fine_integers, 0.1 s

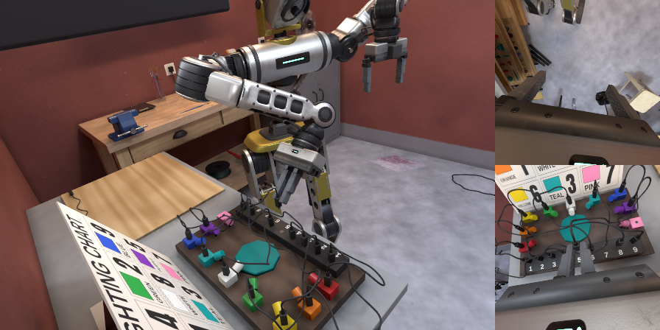R 453 -239 131, 24 -67 -70, -94 -34 0, 11. L 262 219 260, 0 0 -100, 0 100 0, 110. Base. Camera 974 -459 524, -85 25 -47, 35 92 -15
45254,-23886,13144,20886,-14641,8662,1076,26165,21875,26018,0,31415,-1,11000,0,0,0

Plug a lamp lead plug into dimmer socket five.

46247,-24576,11839,20887,-14588,8748,0,26170,21881,26015,0,31417,0,11000,-1,1,1
